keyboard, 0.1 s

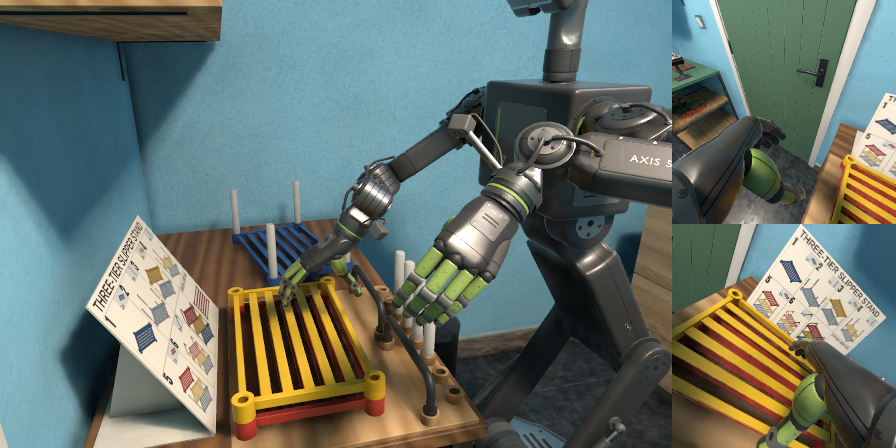R -35 455 831, -1 100 1, -97 -1 -23, 96, tips 15 -26 115, 21 120 116, 4 120 117, -12 121 113, -28 115 94. L 95 272 529, -51 82 25, 44 -1 90, 76, tips 15 -1 125, 21 -92 125, 4 -92 126, -13 -92 122, -27 -94 107. Base. Camera 591, -1 34 94, 100 2 0

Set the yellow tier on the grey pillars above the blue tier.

R> w1 x1 L> r1 w2 x1 B 0 -1 0.0
